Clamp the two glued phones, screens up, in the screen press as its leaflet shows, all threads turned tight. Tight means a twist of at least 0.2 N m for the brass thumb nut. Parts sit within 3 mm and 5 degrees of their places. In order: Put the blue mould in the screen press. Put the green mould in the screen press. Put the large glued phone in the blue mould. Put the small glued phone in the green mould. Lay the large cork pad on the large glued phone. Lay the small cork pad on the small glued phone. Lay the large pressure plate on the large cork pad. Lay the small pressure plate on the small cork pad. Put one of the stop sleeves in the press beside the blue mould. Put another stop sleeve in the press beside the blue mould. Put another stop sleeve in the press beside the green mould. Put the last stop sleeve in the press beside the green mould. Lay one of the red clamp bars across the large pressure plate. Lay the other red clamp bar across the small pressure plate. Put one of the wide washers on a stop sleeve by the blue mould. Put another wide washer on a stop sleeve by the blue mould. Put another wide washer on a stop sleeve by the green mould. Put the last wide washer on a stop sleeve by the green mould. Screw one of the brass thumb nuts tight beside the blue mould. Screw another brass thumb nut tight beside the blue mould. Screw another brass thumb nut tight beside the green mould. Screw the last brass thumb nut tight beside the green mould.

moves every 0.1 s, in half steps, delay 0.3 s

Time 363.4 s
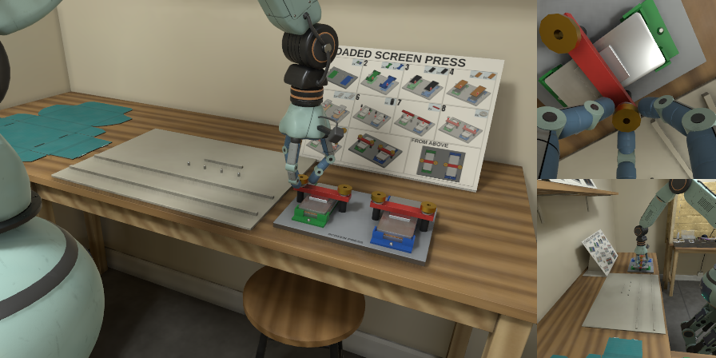C525 R519590444500600500401500488026t500479646i518510647m482510647e471463411

R500500500500508500500t500506496i491494495m510495495
R500500500500546500500t500510494i486491492m516492492
R500500500500588500500t500511494i485491492m516491491
R500500500500606500500t500510495
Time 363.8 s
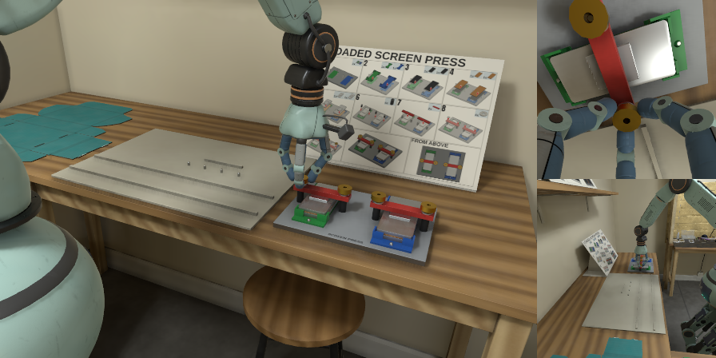C525 R519590444500600500405500470024t500481647i517511647m482509647e471463411

R500498500500610500500m515492492
R500498500500610500500t500510496
R500498500500612500500
R500498500502610501500
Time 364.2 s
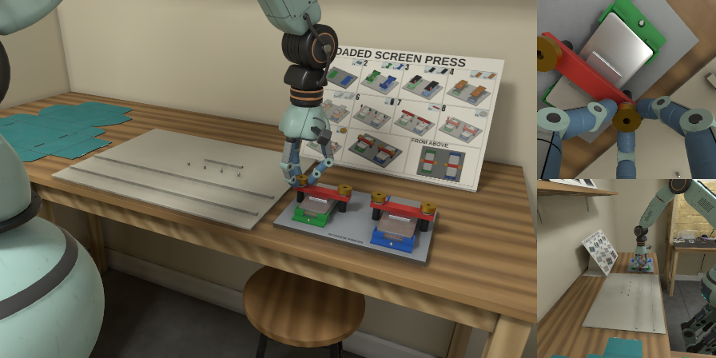C525 R519591444500600500405500532021t500481646i516509646m484509646e471463411

R500498500502612501500
R500498500500612500500
R500498500500610500500i485493493m514491493
R500498500500610500500
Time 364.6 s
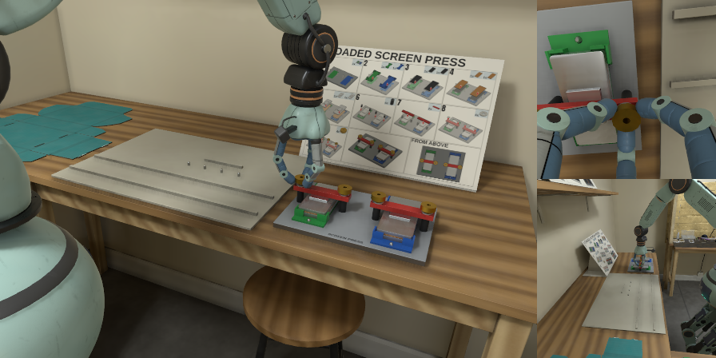C525 R519590444500600500460500592022t500481646i516509646m484509647e471463411

R500498500500610500500
R500498500502612501500
R500498500502612501500
R500498500500612500500
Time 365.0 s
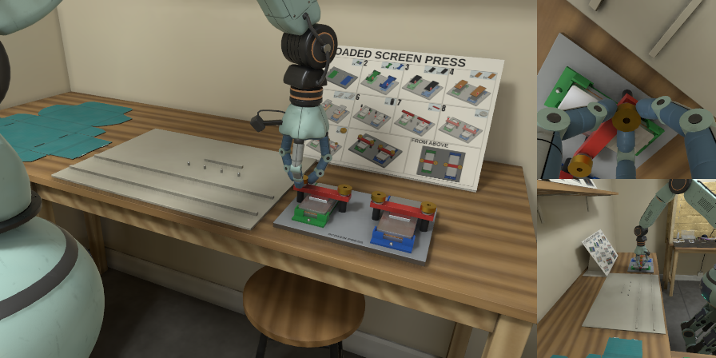C525 R519590444500600500540500592022t500481646i516509647m484509647e471463411

R500498500500612500500
R500498500500612500500
R500498500502610501500
R500498500502610501500
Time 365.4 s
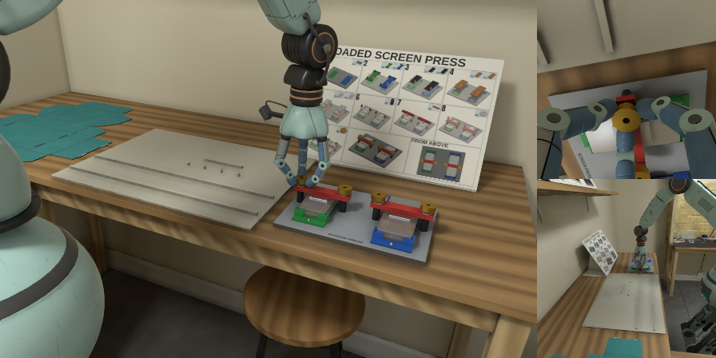C525 R519590444500600500595500532022t500481646i516510647m483508647e471463411

R498498499500610500500
R498498499500610500500
R500498500500610500500
R500498500500612500500
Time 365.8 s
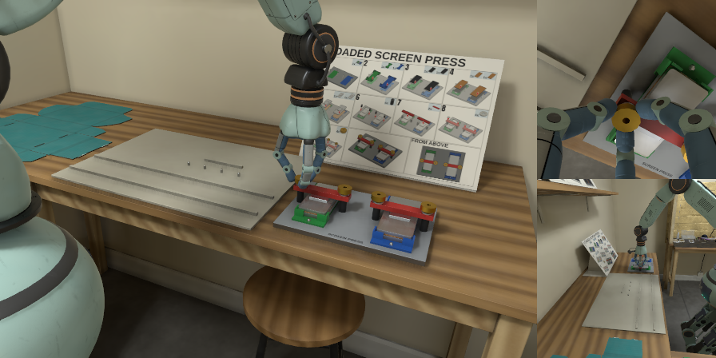C525 R519590444500600500587500451022t500481646i516510647m483508647e471463411

R500498500500610500500
R500498500500612500500m515493492
R500498500500610500500t500508496i489495494m512494494
R500498500500610500500t500503499i496498498m504498498
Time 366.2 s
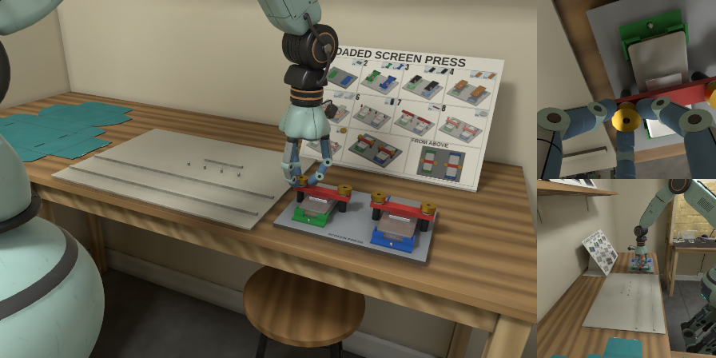C525 R519590444500600500523500403022t500481646i516510647m483508647e471463411

R500498500501604498500t500499500i501501500m499500500
R500498500501566498500t500497500i503501500m497501500
R500498500500524500500t500495500i504502500m496502500
hold
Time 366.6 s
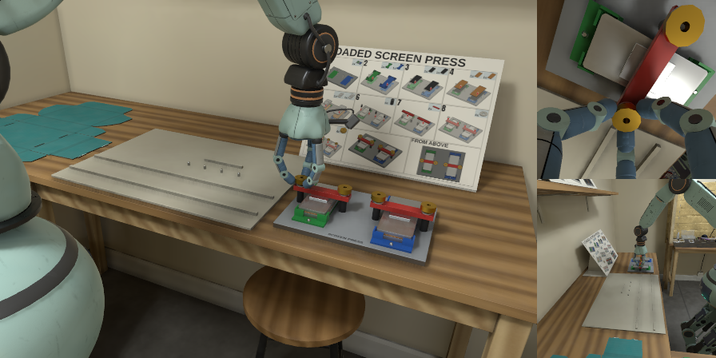C525 R519590444500600500445500416023t500481647i516510647m483509647e471463411

Rt500498500i503502500m497502500
R498500499500492500500
R498500499500454500500m500501500
R500500500500412500500
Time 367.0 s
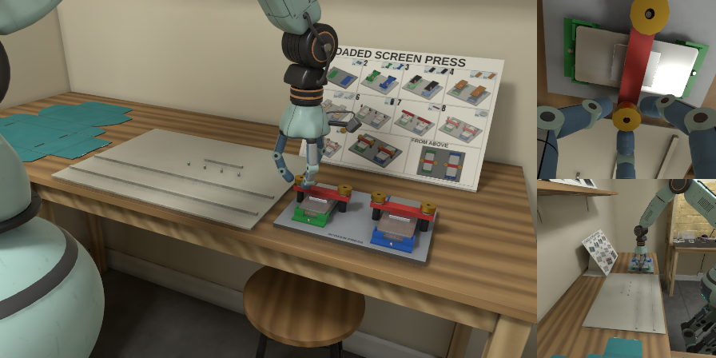C525 R519590444500600500430500429031t500476647i520512647m479511647e471463411

R502500501500394500500
R500500500500388500500t500499500
R500500500500388500500i500499500
R500500500500390500500
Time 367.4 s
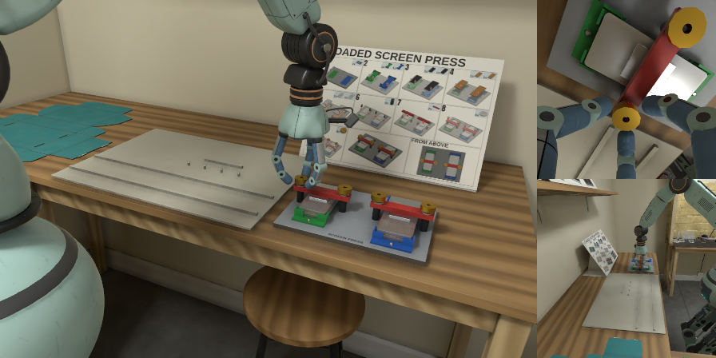C525 R519590444500600500466500406033t500476647i521513647m478512647e471463411

R500502500500392500500
R500502500500388500500
R500500500498390499500
R500500500498390499500
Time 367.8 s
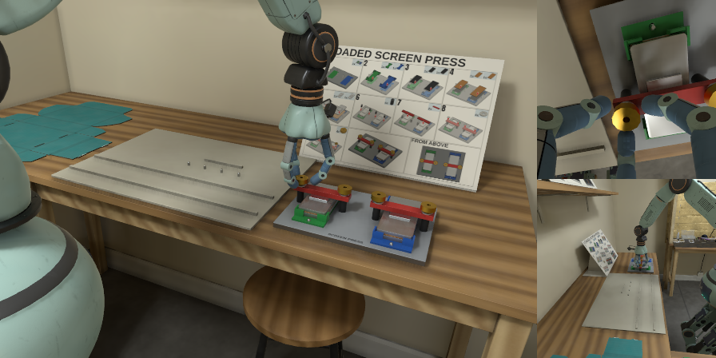C525 R519590444500600500547500412034t500475647i522512647m479512647e471463411

R500500500500388500500
R500500500500390500500
R500500500500390500500
R500500500500388500500
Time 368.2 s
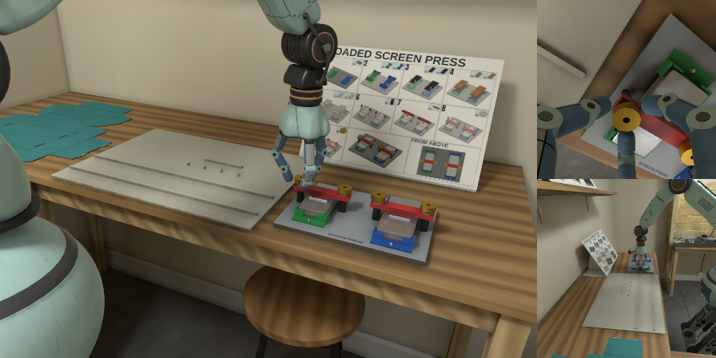C525 R519590444500600499597500475034t500475647i522512647m479512647e471463411

R500500500500390500500
R500500500500388500500
R500500500498388499500
R500500500498388499500
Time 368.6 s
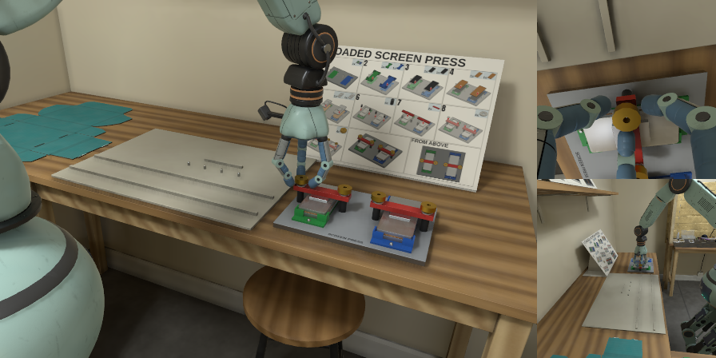C525 R519590444500600500584500554034t500475647i522512647m479512647e471463411

R500500500500388500500
R500500500500390500500
R500500500500390500500
R500500500500390500500
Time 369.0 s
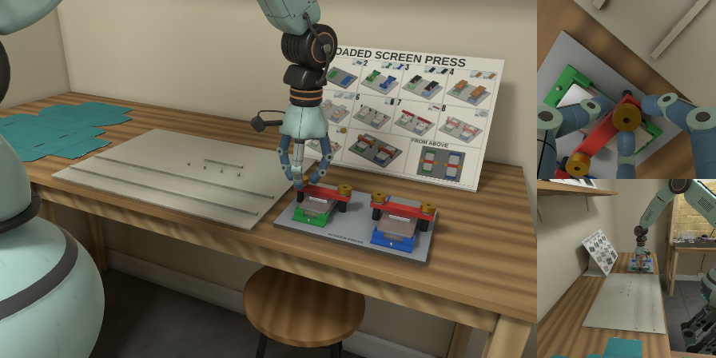C525 R519590444500600500516500599034t500475647i522512647m479512647e471463411

R500500500498390499500
R500500500499390497500
R500500500500388500500
R500500500500390500500t500505500i495498500m506497500
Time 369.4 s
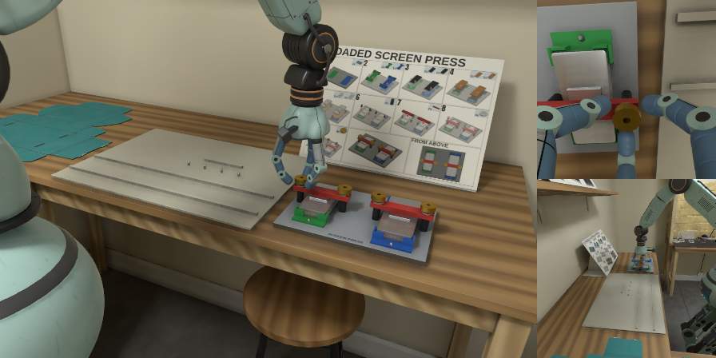C525 R519590444500600500439500579034t500475647i522512647m479512647e471463411

R500500500500390500500
R500500500500398500500t500505500i495497500m506497499
R500500500500436500500t500505500i495497500m506497499
Rt500501500i498498499m504499499
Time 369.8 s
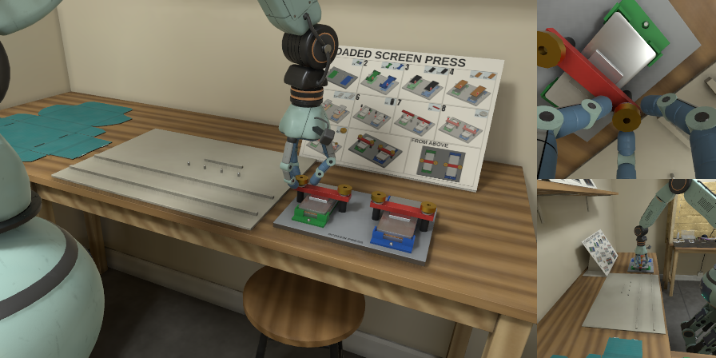C525 R519590444500600500400500507030t500477647i520511647m481511647e471463411

Rt500505498i493495496m509496496
R500502500500508500500t500509496i488492493m514493493
R500500500500546500500t500511495i486491492m517492491
R500500500500588500500
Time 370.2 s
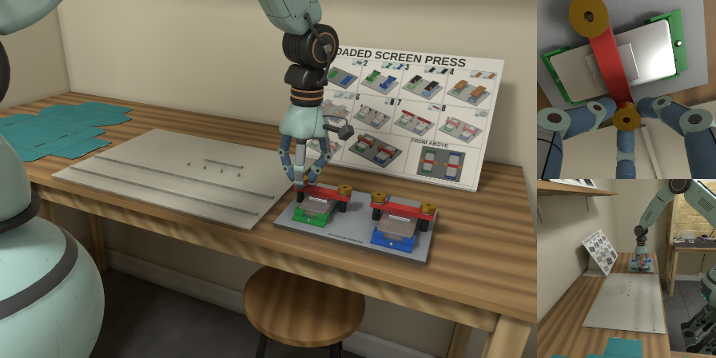C525 R519590444499600500405500469024t500480647i517510648m482509648e471463411

R501500498500606500500t500507497i490495495m511495495
R501500498500610500500i489495495
R500500500500612500500t500508496i487495494m513493494
R498500499500610500500t500509495i486494493m515492492
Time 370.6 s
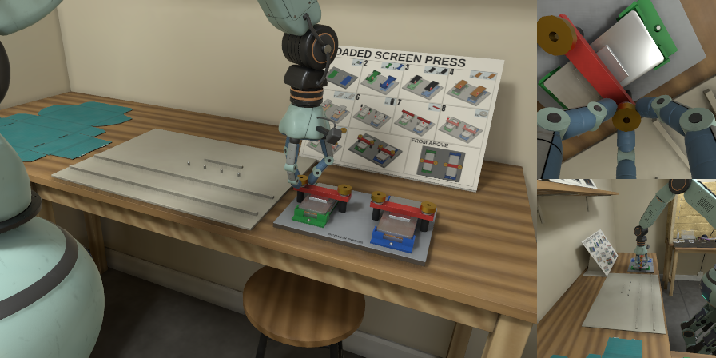C525 R519591444500600500401500512022t500481646i517509647m484509647e471463411

R500500500500610500500t500510495i485493492
R500498500502610501500
R500498500502612501500i486492493
R500498500500612500500
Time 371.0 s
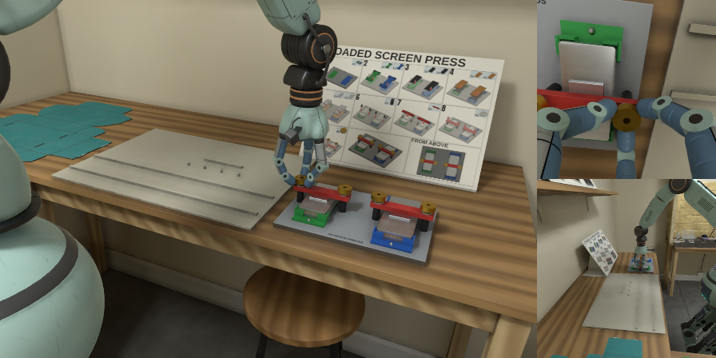C525 R519591444500600500441500581022t500481646i516510646m484509647e471463411

R500498500500610500500
R500498500502612501500
R500498500502610501500
R500498500500612500500
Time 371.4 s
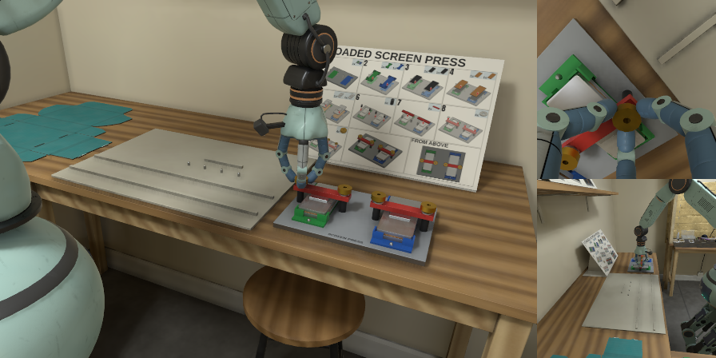C525 R519591444500600500521500598022t500481646i517509646m484509647e471463411

R500498500500612500500
R500498500502612501500
R500498500502610501500
R500498500500610500500
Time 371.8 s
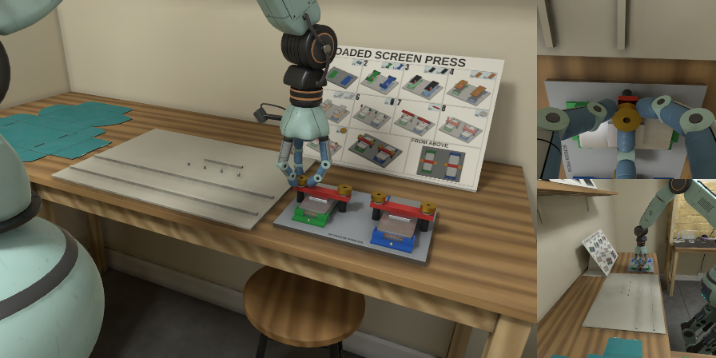C525 R519591444500600500586500551022t500481646i517509647m484509647e471463411

R500498500500610500500
R500498500502612501500i485494493
R500498500502612501500
R500498500500610500500
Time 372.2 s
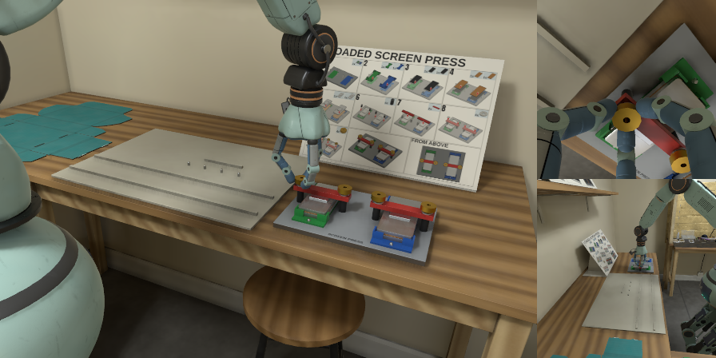C525 R519591444500600500596500472022t500481646i517509647m484509647e471463411

R500498500500610500500
R500498500500612500500
R500498500500612500500
R500498500500610500500t500507497i489494495m511494495
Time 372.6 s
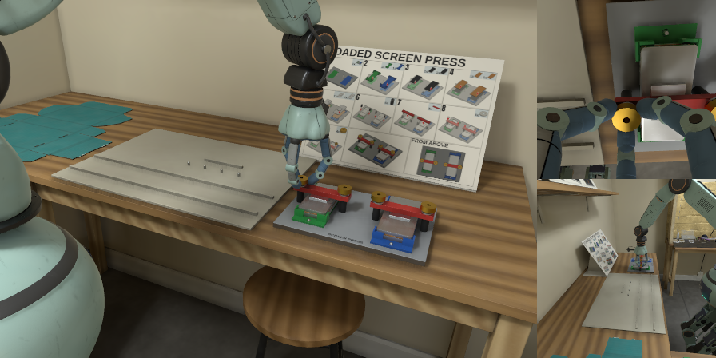C525 R519591444500600500544500410022t500481646i516510647m484509647e471463411

R500498500502612501500t500502499i496498498m504498498
R501498498502604501500t500499500i501501500m499501500
R501498498500566500500t500497500i503502500m497502500
Rt500496500i503502500m497502500
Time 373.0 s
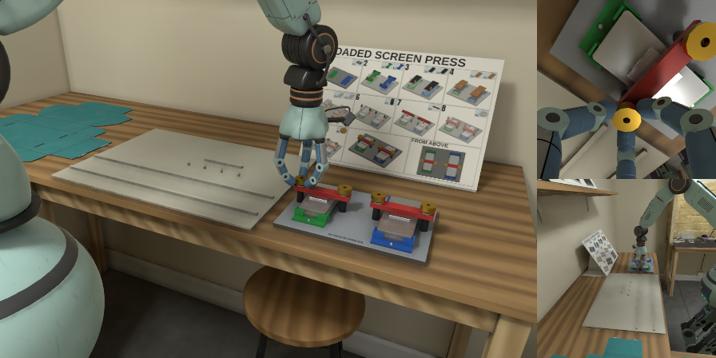C525 R519591444500600500464500407022t500481646i516510647m484509647e471463411

hold
R500500500500500500500t500499500i502501500m498501500
R499500502500492500500t500499500
R499500502500456500500m499501499
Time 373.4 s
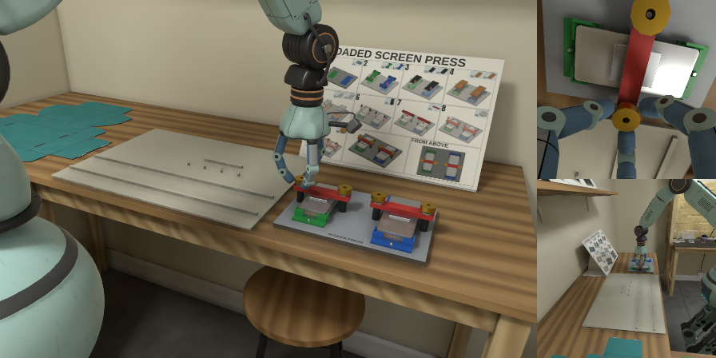C525 R519590444500600500430500428029t500477646i519511647m481511647e471463411

R500500500500418500500i501500500
R501502498500398500500
R500502500498394499500
R500500500498394499500
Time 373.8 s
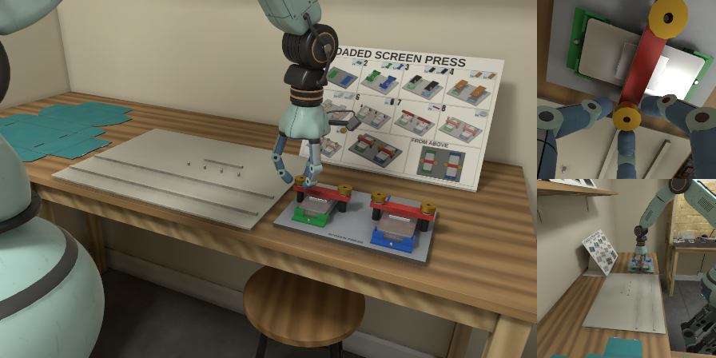C525 R519590444500600500448500415032t500476646i521512647m479512647e471463411

R500500500500396500500
R500500500500396500500
R498500499500394500500
R500500500500394500500
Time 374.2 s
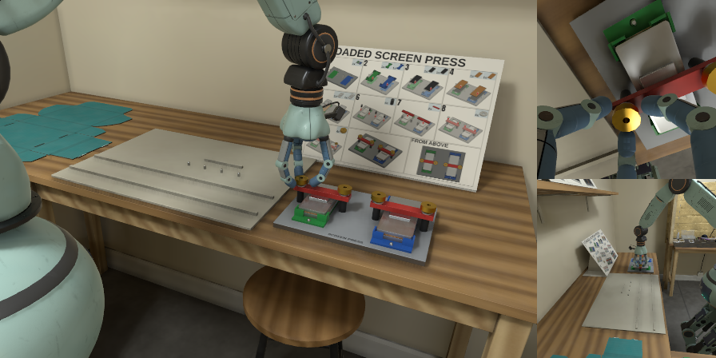C525 R519591444500600499524499403033t500476646i521512647m479512646e471463411

R500500500500394500500
R500500500500394500500
R500500500500396500500
R500500500500396500500
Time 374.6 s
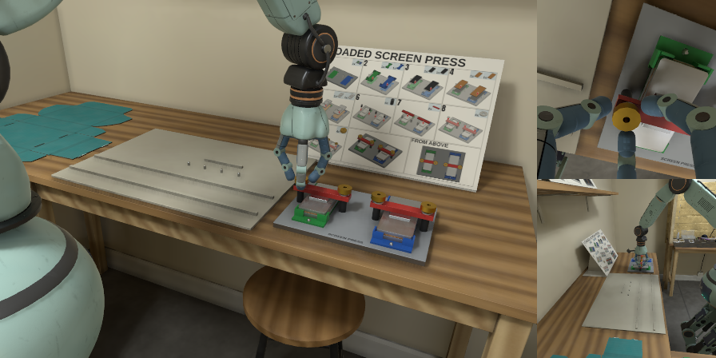C525 R519591444500600500586500449033t500476646i521512647m479512646e471463411

R500500500500394500500
R500500500500396500500
R500500500498394499500
R500500500498392499500
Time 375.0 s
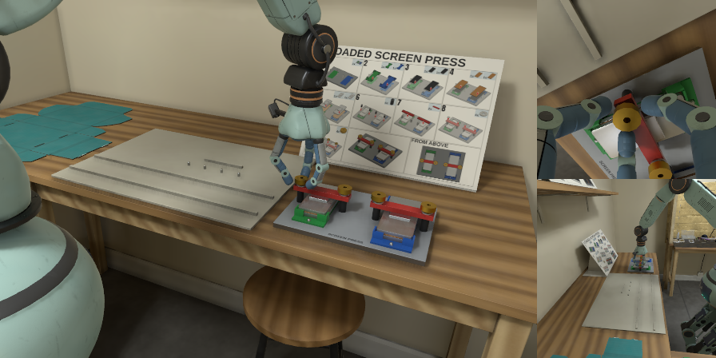C525 R519591444500600500597500525033t500476646i521512647m479512646e471463411

R500500500500394500500
R500500500500394500500
R500500500500394500500
R500500500500394500500
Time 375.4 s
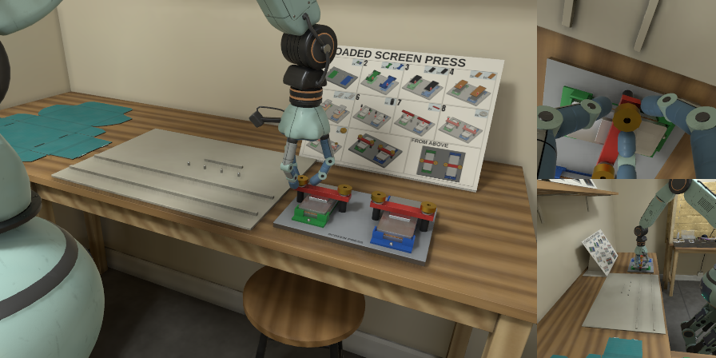C525 R519591444500600500550500586033t500476646i521512647m479512646e471463411

R500500500500394500500
R500500500498394499500
R500500500499396497500
R500500500500394500500
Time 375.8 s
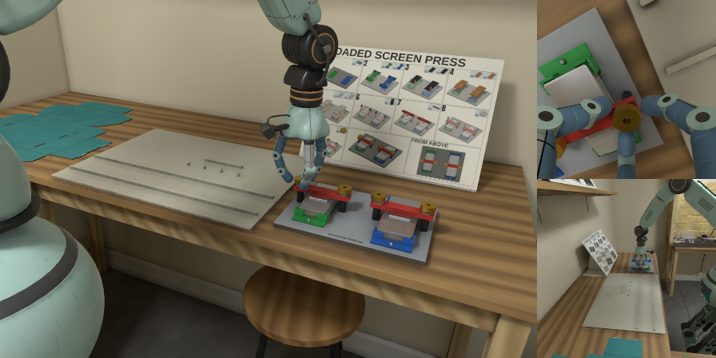C525 R519591444500600500474500597033t500476646i521512647m479512646e471463411

R500500500500394500500t500504500i495497500m504498500
R502500501500396500500
R500500500500402500500t500504500m504498500
R500500500500438500500t500504500i495497499m504497500
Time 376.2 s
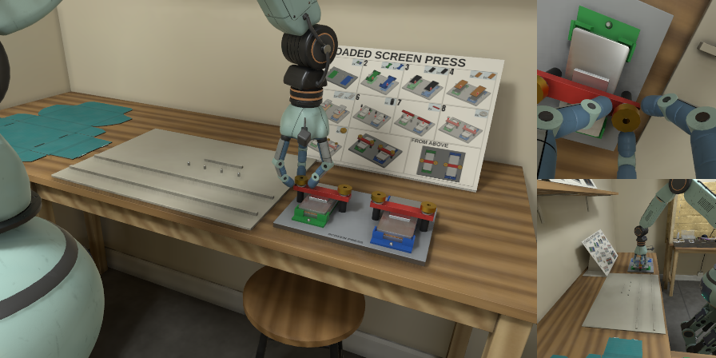C525 R519591444500600500413500550033t500476646i521512647m479512646e471463411

R500500500500476500500t500504500i500500499m504497500
Rt500501499i497498498m502499499
R500500500500508500500t500504498i492495496m507496496
R500500500500544500500t500507497i489493495m510495495
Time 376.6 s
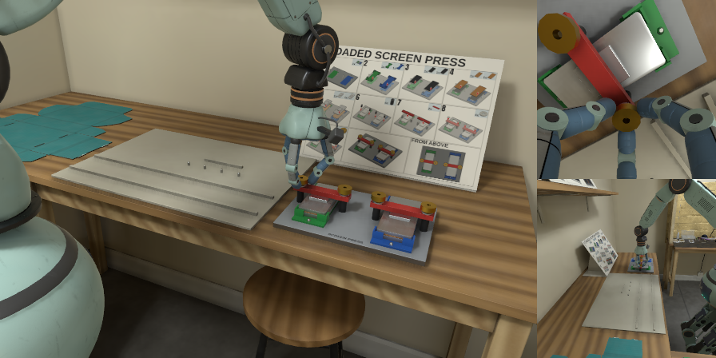C525 R519591444499600500400499496024t500480647i517510647m482510647e472463411

R500500500500584500500t500507497
R500500500500604500500
R500500500500604500500t500507497i488494495m509493495
R500500500500604500500t500508496i487494494m511493494
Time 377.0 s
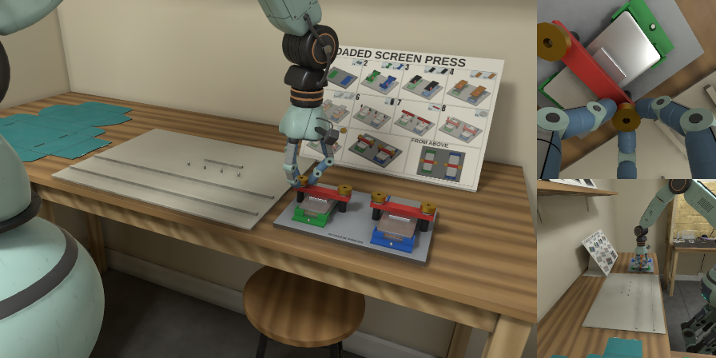C525 R519591444500600500401500517022t500481646i516509646m484510646e472463411

R500500500500606500500t500509496i486493493m512492493
R500500500500606500500
R500500500500604500500
R500498500502606501500
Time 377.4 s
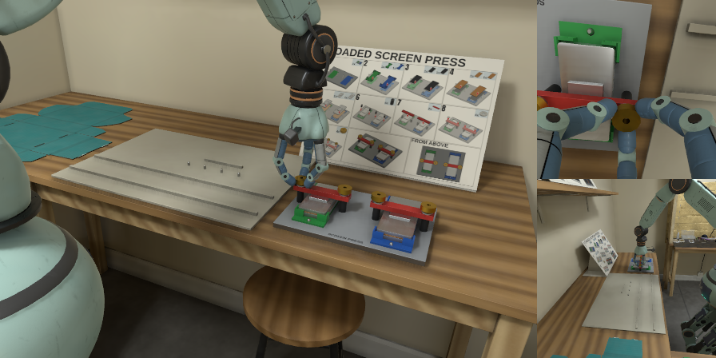C525 R519591444500600500442500582021t500481646i516509646m484510646e471463411

R500498500502608501500
R500500500500606500500
R500500500500604500500
R501498498500604500500
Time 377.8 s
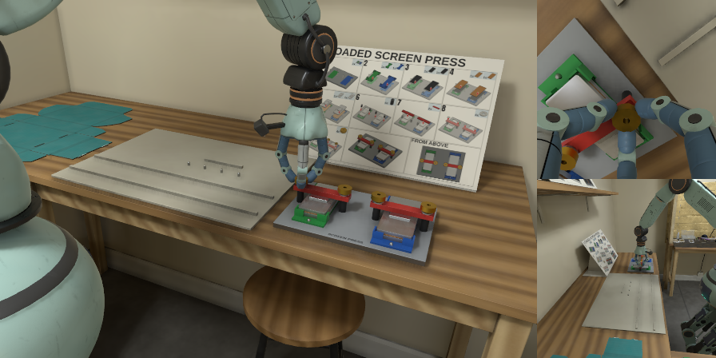C525 R519591444500600500517500598021t500481646i516509646m484510646e471463411

R501498498502606501500
R500500500502604501500
R500498500500604500500t500507497i489495495m509494496
R500498500500606500500t500502499i496498499m503498499
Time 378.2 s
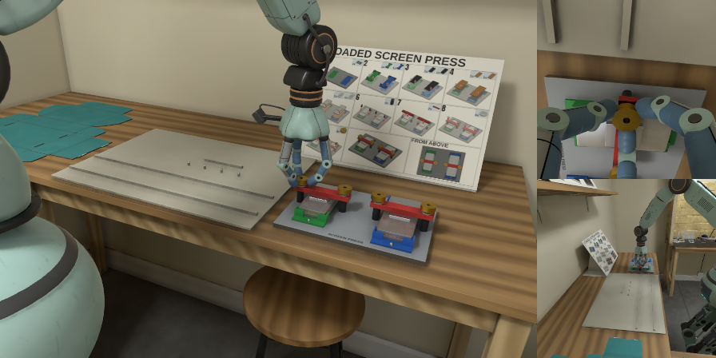C525 R519591444500600500582500557021t500481646i516508646m484510646e471463411

R500500500500600500500t500499500i501501500m499500500
R500500500500562500500t500497500i502502500m497501500
Rt500497500i502503500m496501500
hold
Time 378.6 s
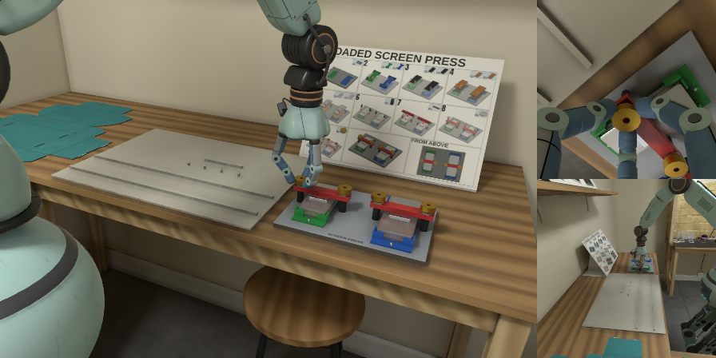C525 R519591444500600500598500483023t500480646i517508647m484511646e471463411

R498500499500500500500i502502500
Rt500499500i502502500m499500500
R500500500500496500500t500499500m499500500
R500500500500476500500m499500500
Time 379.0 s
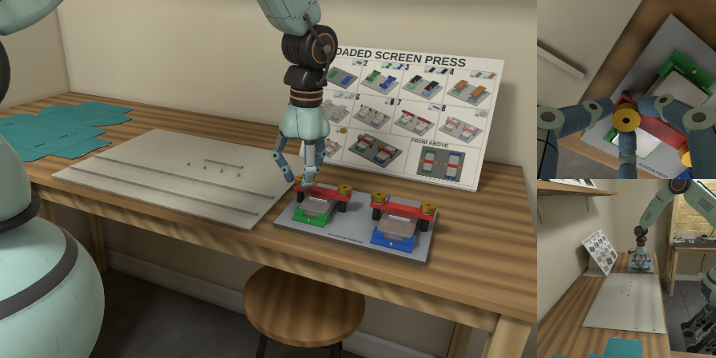C525 R519591444500600500594500465029t500477646i519510647m481512646e471463411

R500500500500454500500m499500500
R500500500500442500500
R500500500500444500500t500499500
R500500500500466500500m499500500
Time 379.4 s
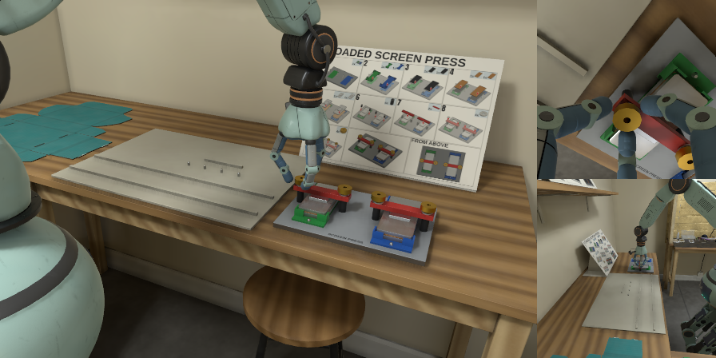C525 R518591444500600500597500477032t500476646i521512647m480512646e471463411

hold
hold
Rt500504500i495498500m504498500
hold
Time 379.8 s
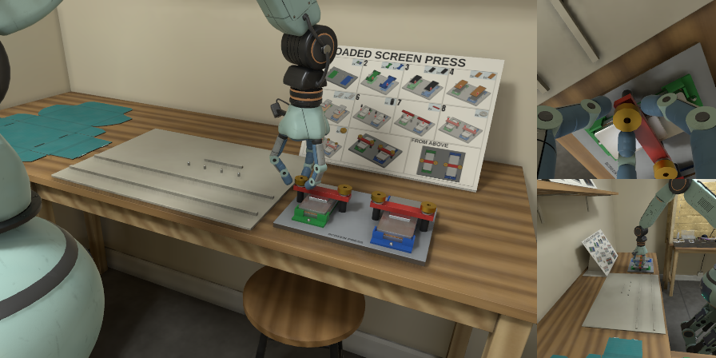C525 R518591444500600500600500509033t500475646i521512647m479512646e471463411

Rt500504500m504498500
Rt500504500i495497499m504497500
Rt500504500i499499499m504497500
Rt500504500m499500500
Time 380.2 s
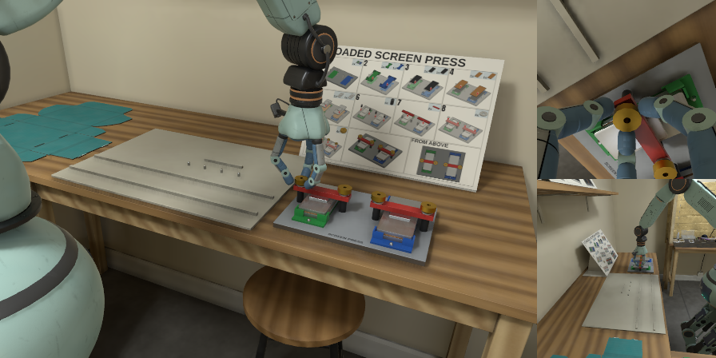C525 R518591444500600500600500509026t500479646i518511647m482511646e471463411

Rt500510495i485491492m514492492
Rt500519489i473484482m526485482
R502500501500502500500t500521487i470483479m528484480
R500498500500512500500i472484480m527485481
R500498500500526500500t500520489i473484481
R500498500500538500500m527485482
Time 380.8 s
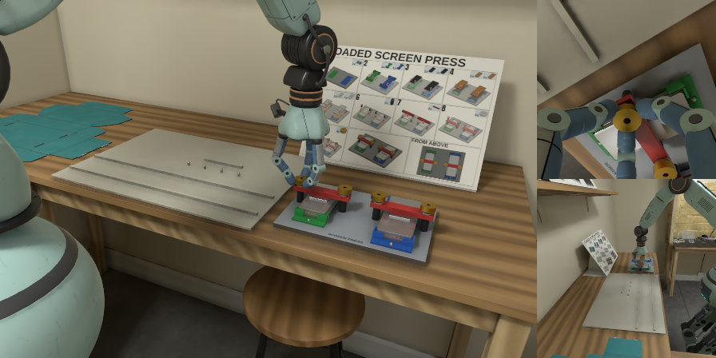C525 R519591444500600500600500508020t500482646i516509646m484509646e471463411

R500498500500546500500i472485481m526484482
R500498500500548500500t500521488i469486479m526482481
R500498500500548500500t500524485i465485475m529480477
R502498501500548500500t500527483i462483471m532478473
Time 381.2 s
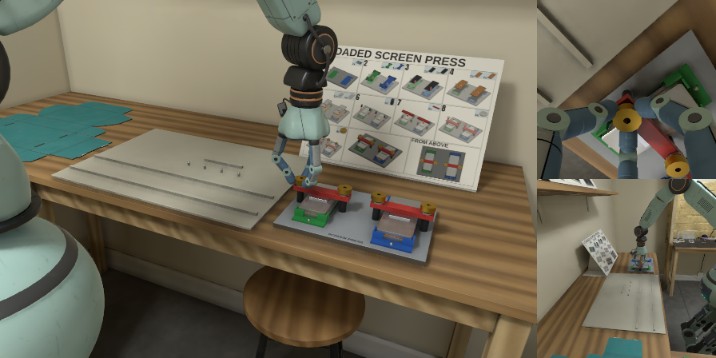C525 R519591444500600500599500486020t500483645i517507646m486511645e471463411

R502498501500548500500t500528482i461483469m533477471
R500498500500548500500
R500498500500548500500m532477471
R502498501500540500500
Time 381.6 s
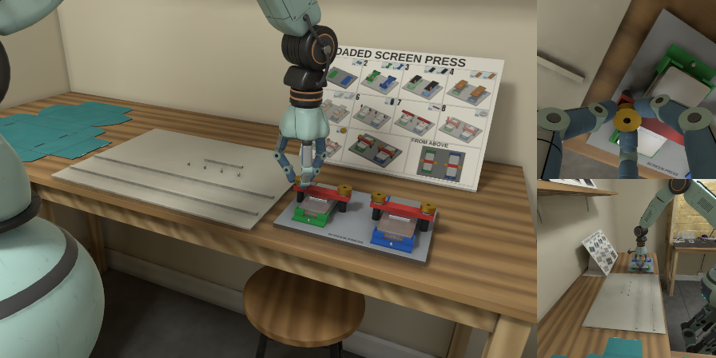C525 R518591444500600500588500452019t500483645i517507646m486510645e471463411

R502498501500532500500
R502498501500528500500
R502498501500526500500i460485469m531476472
R503498499500526500500
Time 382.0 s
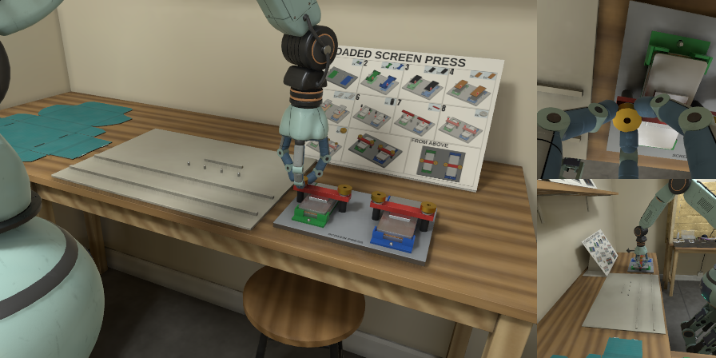C525 R518591444500600500569500427019t500483645i517507646m487511645e472463411

R503498499500528500500
R503498499500528500500i459486469m530475472
R503498499501528498500
R501498498501528498500
